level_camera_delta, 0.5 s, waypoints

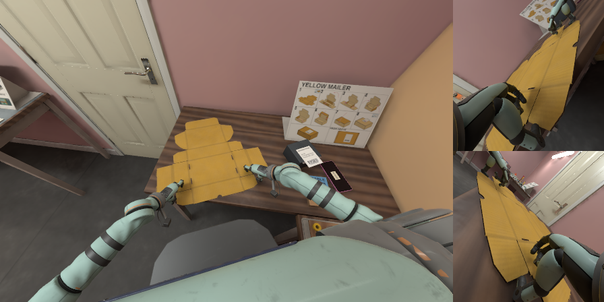R 124 648 321, -19 97 14, -77 -23 59, 30, tips 11 10 91, 13 68 91, 5 36 63. L -202 651 236, 10 97 22, -38 24 -89, 29, tips 13 -11 91, 13 -68 91, 5 -37 63. Base. Head -14 52. Camera 1453, 1 81 58, 100 -1 0

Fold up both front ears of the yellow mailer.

R493494498501500501499t503500500i500500500m499500500 L506492502500500500500t500500500i500500500m500499499 B500500500
